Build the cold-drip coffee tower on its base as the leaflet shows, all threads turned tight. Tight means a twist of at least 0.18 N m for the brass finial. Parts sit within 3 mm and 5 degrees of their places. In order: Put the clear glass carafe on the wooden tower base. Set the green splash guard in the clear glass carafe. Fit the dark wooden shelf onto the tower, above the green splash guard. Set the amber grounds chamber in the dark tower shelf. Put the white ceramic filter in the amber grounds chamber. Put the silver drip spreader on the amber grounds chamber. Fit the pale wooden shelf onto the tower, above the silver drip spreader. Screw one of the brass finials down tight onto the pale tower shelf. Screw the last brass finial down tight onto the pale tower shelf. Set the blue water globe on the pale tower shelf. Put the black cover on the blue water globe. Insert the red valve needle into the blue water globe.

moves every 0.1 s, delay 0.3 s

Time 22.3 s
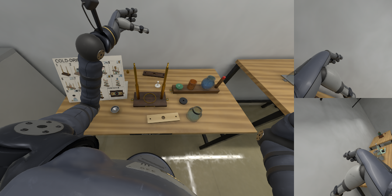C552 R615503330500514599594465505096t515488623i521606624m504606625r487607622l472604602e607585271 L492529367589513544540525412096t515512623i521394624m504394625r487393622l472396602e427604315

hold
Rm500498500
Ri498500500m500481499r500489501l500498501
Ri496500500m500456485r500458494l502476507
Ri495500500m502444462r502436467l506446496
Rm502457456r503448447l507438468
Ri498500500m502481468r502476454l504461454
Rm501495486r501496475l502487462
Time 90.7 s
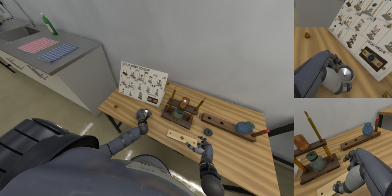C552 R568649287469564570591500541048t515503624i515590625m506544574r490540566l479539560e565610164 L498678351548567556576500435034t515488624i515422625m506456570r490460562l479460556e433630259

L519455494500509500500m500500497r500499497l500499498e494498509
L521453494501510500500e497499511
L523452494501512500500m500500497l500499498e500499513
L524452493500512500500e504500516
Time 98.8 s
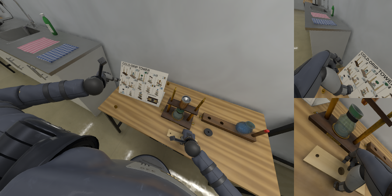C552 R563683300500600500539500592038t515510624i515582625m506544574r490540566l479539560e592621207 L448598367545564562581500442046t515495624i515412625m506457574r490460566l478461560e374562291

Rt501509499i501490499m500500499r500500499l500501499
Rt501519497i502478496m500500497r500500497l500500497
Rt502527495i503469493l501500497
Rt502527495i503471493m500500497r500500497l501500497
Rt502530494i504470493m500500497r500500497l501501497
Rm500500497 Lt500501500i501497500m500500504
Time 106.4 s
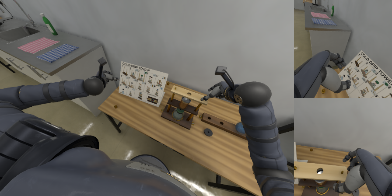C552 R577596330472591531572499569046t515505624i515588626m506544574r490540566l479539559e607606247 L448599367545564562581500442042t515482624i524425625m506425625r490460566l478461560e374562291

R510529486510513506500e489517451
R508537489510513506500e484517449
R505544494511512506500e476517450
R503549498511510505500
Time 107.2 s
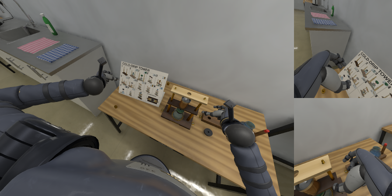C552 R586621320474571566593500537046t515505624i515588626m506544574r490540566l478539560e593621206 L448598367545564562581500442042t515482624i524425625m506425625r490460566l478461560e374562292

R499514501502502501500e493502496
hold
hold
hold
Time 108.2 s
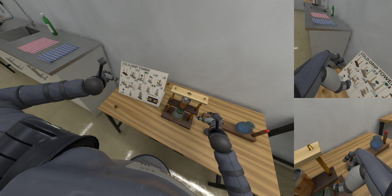C552 R586633321476564573595500531046t515505624i515588626m506544574r490540566l478539560e586623200 L448598367545564562581500442042t515482624i524425625m506425625r490460566l478461560e374562291

B500500498
B500500492
B500500483
B500500473
R501500499 L502500500 B500500464
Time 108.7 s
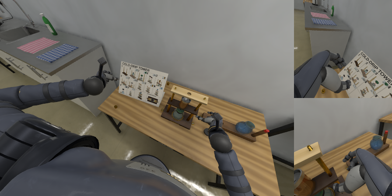C552 R586633321476564573595500531046t515505624i515588626m506544574r490540566l478539560e586623201 L448598367545564562581500442042t515482624i524425625m506425625r490460566l478461560e374562291

B500500457
B500500449
B500500442
L501500500 B500500436
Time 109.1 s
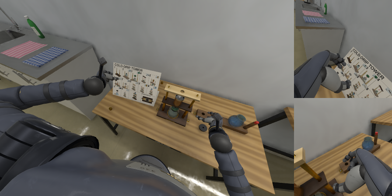C552 R586633321476564573595500531046t515505624i515588626m506544574r490540566l478539560e586623202 L448598367545564562581499442042t515482624i524425625m506425625r490460566l478461560e373562289

R501500499500501500500 B499500431
B499500426
B500500422
L501499500 B500500420
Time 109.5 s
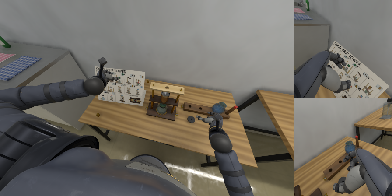C552 R586633321476564573595500531046t515505624i515588626m506544574r490540566l478539560e587623203 L449599367545564562581499442042t515482624i524425625m506425625r490460566l478461560e373563288

B499500419
B499500418
B500500417
B500500418
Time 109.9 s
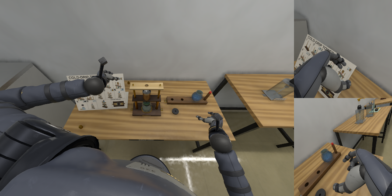C552 R586633320477564573595500530046t515505624i515588626m506544574r490540566l478539560e586623203 L449598367545565562581500442042t515482624i524425625m506425625r490460566l478461560e373564288

L500500500 B499500421
B499500425
B499500429
B500500434
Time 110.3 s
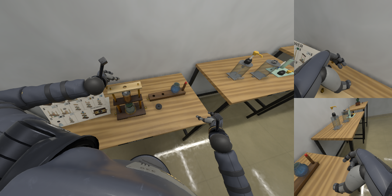C552 R586633320477564573595500530046t515505624i515588626m506544574r490540566l478539560e586623203 L449598367545565562581500442042t515482624i524425625m506425625r490460566l478461560e373564288

B500500441
B500500448
L499500500 B499500455
B499500462
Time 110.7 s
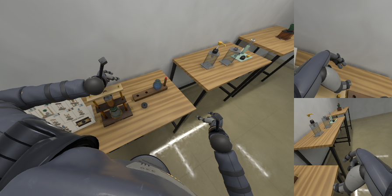C552 R586633321477564573595500530046t515505624i515588626m506544574r490540566l478539560e586623203 L449598367545564562581500442042t515482624i524425625m506425625r490460566l478461560e373564289

R499500500 B500500471
R499500501 L499500499 B500499480
B500499489
R499500501500499500500 L499500500 B502499497
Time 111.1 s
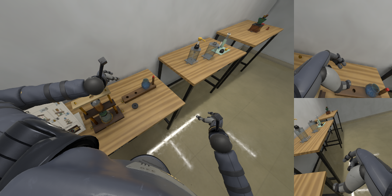C552 R586633321477564573595500530046t515505624i515588626m506544574r490540566l478539560e586623201 L449598367545564562581500442042t515482624i524425625m506425625r490460566l478461560e375563292

B510499500
B522500502
B535500504
B546500505
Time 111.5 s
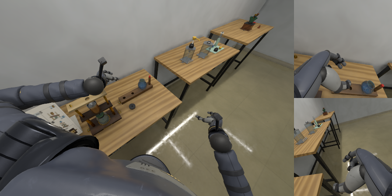C552 R586633321476564573595500531046t515505624i515588626m506544574r490540566l478539560e586623201 L448598367545564562581500442042t515482624i524425625m506425625r490460566l478461560e374562291

B554500504
B560500504
B563501504
L500500500 B564501504
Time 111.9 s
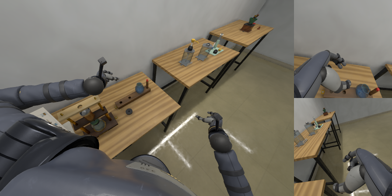C552 R586633321476564573595500531046t515505624i515588626m506544574r490540566l478539560e585623198 L448598367545564562581500442042t515482624i524425625m506425625r490460566l478461560e373562289

B562501502
B558501501
R500499499 B551501500
L499499498501500500500 B541501500
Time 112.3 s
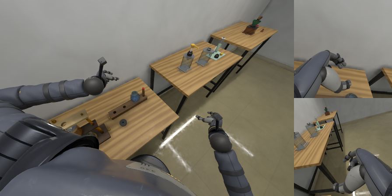C552 R586633321476564573595500531046t515505624i515588626m506544574r490540566l478539560e585623197 L448598367545565562581500442042t515482624i524425625m506425625r490460566l478461560e373562288

B530500499
B518500499
B507500501
B501500511
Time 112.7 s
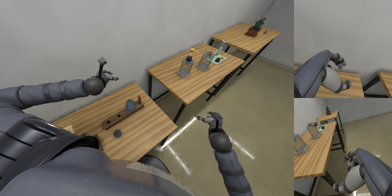C552 R586634320476565573595500531046t515505624i515588626m506544574r490540566l478539560e585623198 L448599367545564562581500442042t515482624i524425625m506425625r490460566l478461560e373562289

B499500527
R499499500 L499499499 B499500544
R499500502 B500500557
L498501500 B501500565
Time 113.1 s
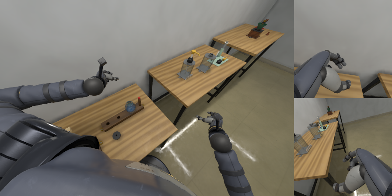C552 R586633321476564573595500531046t515505624i515588626m506544574r490540566l478539560e586623200 L448598367545564562581500442042t515482624i524425625m506425625r490460566l478461560e375562293

R499500500 B500500567
R499500500 B500500564
B500500555
B500500542
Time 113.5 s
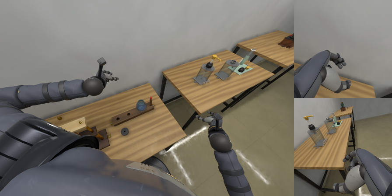C552 R586633321476564573595500531046t515505624i515588626m506544574r490540566l478539560e585623198 L448599367545564562581500442042t515482624i524425625m506425625r490460566l478461560e376561294

L502500501 B500500526
R502500499
R502500498 L502500500
hold
